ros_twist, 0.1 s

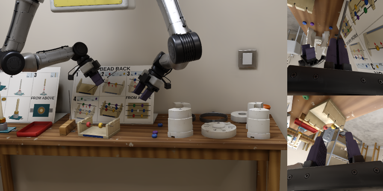R 121 -146 1034, -11 59 -80, -63 -66 -41, 40. L 223 67 1074, -1 -54 -84, 100 -1 0, 2. Base. Camera -1476 -435 1379, 96 17 -21, 16 -99 -4

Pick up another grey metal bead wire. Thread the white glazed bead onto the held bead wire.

right_twist: {linear: {x: -0.139, y: -0.136, z: -0.237}, angular: {x: -1.29, y: -0.39, z: 0.42}}
right_gripper: {position: 0.040}
left_twist: {linear: {x: -0.001, y: -0.001, z: 0.002}, angular: {x: -0.28, y: 0.03, z: -0.02}}
left_gripper: {position: 0.000}
cmd_vel: {linear: {x: 0.000, y: 0.000}, angular: {z: 0.00}}
